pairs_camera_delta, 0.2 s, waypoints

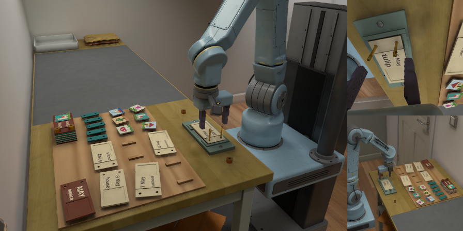R 86 24 834, 0 90 45, -91 18 -36, 63. Camera 1247, -1 -89 -45

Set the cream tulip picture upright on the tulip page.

position x=-9 y=-18 z=+2 rotation rx=+0.0 ry=-7.4 rz=-3.8
